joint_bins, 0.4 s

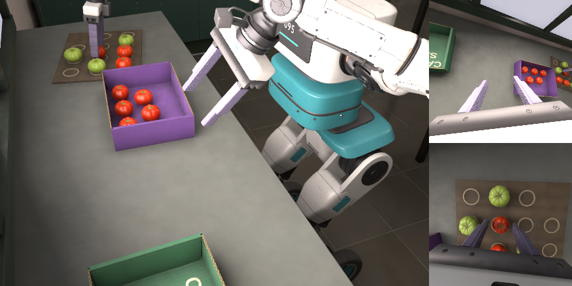R joints 112 49 -115 58 -78 84 28, 587 -467 46, 13 -5 -99, -38 -92 0, 68. L joints 142 61 -111 109 -66 73 59, 481 222 224, 46 -32 -83, 10 -91 41, 75. Torso joints 216. Base. Camera 714 852 673, -30 -71 -63, -92 39 0

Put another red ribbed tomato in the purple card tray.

123 129 128 129 127 122 128 132 128 128 128 128 128 128 128 150 128 128 128 128
